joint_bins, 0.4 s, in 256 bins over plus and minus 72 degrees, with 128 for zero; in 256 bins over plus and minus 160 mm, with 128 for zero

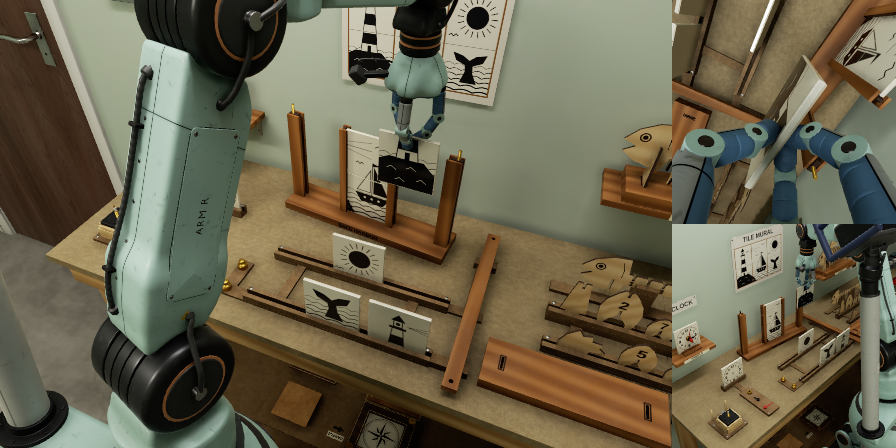R joints 18 9 84 3 77 -15, 449 -135 311, 0 0 -100, 100 -5 0, 1, tips 0 -12 146, 4 4 145, -6 5 144. Torso joints 201. Base. Camera -248 -314 754, 68 31 -66, 40 -91 -1

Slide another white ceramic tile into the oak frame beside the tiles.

111 138 101 125 144 149 44 128 128 128 128 128 128 128 128 128 128 128 128 128
